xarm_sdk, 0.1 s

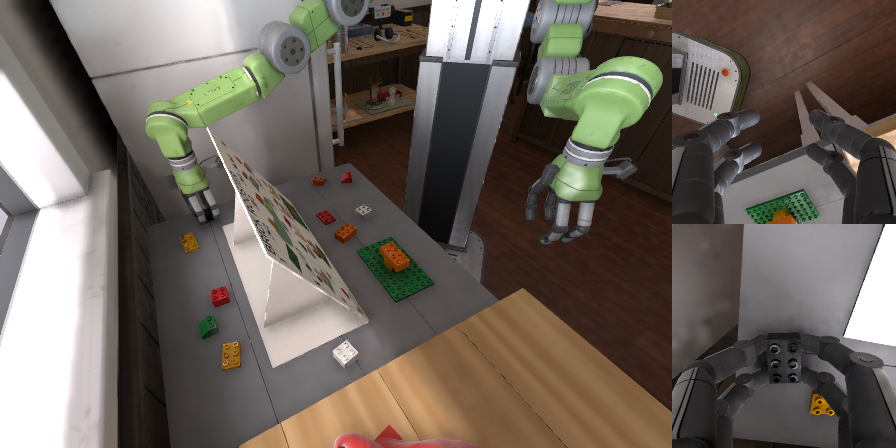R 554 -546 19, 0 0 -100, 48 88 0, 25, tips 19 -20 146, 18 21 146, -18 21 146, -18 -20 146. L 449 232 119, -3 0 -100, 94 35 -3, 46, tips 19 31 147, 18 -31 147, -18 -30 146, -18 31 146. Base. Camera 1030 61 559, -68 -32 -66, -39 92 -5
right.set_servo_cartesian([554.5, -545.7, 19.3, 179.9, -0.2, 151.1])
right.set_gripper_position(169)
right.move_thumb(18.5, -20.4, 145.8)
right.move_index(18.4, 20.7, 145.8)
right.move_middle(-18.4, 20.9, 145.7)
right.move_ring(-18.4, -20.3, 145.9)
left.set_servo_cartesian([449.1, 232.4, 119.1, -178.3, -0.7, 110.6])
left.set_gripper_position(308)
left.move_thumb(18.6, 30.7, 146.9)
left.move_index(18.4, -31.1, 146.6)
left.move_middle(-18.4, -30.5, 146.3)
left.move_ring(-18.4, 31.1, 146.4)
base.move(0.0, 0.0, 0.0)

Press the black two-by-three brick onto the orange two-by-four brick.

right.set_servo_cartesian([554.2, -545.9, 20.6, 179.9, -0.2, 151.1])
right.set_gripper_position(68)
right.move_thumb(18.5, 8.0, 132.1)
right.move_index(18.4, -19.0, 124.3)
right.move_middle(-18.4, -17.7, 124.2)
right.move_ring(-18.4, 18.5, 123.6)
left.set_servo_cartesian([449.2, 232.4, 119.1, -178.3, -0.7, 110.5])
left.set_gripper_position(307)
left.move_thumb(18.6, 30.4, 146.9)
left.move_index(18.4, -31.6, 146.6)
left.move_middle(-18.4, -30.8, 146.3)
left.move_ring(-18.4, 31.4, 146.6)
